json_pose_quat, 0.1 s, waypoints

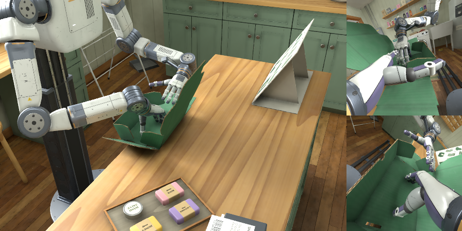R 377 -6 816, 1 2 -100, 2 100 2, 96, tips 15 -9 123, 21 106 124, 4 106 125, -12 107 121, -28 104 102. L 362 155 832, -18 -55 -82, -33 81 -48, 96, tips 111 -13 73, 27 -143 97, 4 -153 102, -18 -145 97, -37 -122 88. Base. Camera 996 -985 1624, -39 74 -55, 89 45 -3
{"right": {"position": [0.377, -0.006, 0.816], "rotation": [0.007, 0.009, 1.000, 0.011], "gripper": 0.096, "thumb": [0.015, -0.009, 0.123], "index": [0.021, 0.106, 0.124], "middle": [0.004, 0.106, 0.125], "ring": [-0.012, 0.107, 0.121], "little": [-0.028, 0.104, 0.102]}, "left": {"position": [0.362, 0.155, 0.832], "rotation": [0.133, 0.136, -0.943, 0.273], "gripper": 0.096, "thumb": [0.111, -0.013, 0.073], "index": [0.027, -0.143, 0.097], "middle": [0.004, -0.153, 0.102], "ring": [-0.018, -0.145, 0.097], "little": [-0.037, -0.122, 0.088]}, "base": [0.000, 0.000, 0.000]}

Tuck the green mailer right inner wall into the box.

{"right": {"position": [0.376, -0.010, 0.809], "rotation": [0.002, 0.008, 1.000, 0.001], "gripper": 0.086, "thumb": [0.015, -0.008, 0.123], "middle": [0.004, 0.099, 0.126], "little": [-0.028, 0.105, 0.102]}, "left": {"position": [0.362, 0.156, 0.829], "rotation": [0.140, 0.138, -0.943, 0.269], "thumb": [0.111, -0.013, 0.072], "index": [0.027, -0.145, 0.096], "little": [-0.048, -0.122, 0.084]}, "base": [0.000, -0.001, 0.000]}
